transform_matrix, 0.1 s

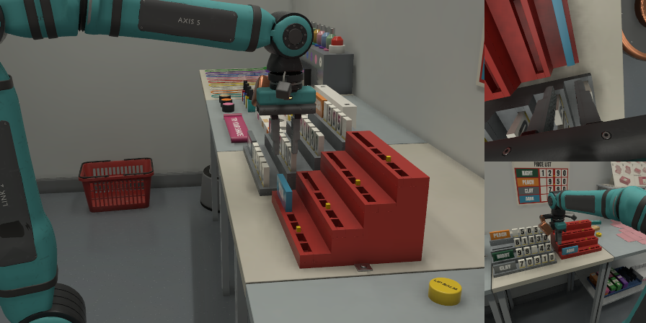R 494 231 113, 0 0 -100, -95 -30 0, 26. Camera 624 -823 432, -19 93 -31, 98 20 -1
matrix: 0.301 -0.953 0.004 0.494 -0.953 -0.301 -0.004 0.231 0.005 -0.002 -1.000 0.113; gripper: 0.026

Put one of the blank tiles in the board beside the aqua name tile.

matrix: 0.301 -0.953 0.003 0.488 -0.953 -0.301 0.001 0.289 0.000 -0.003 -1.000 0.119
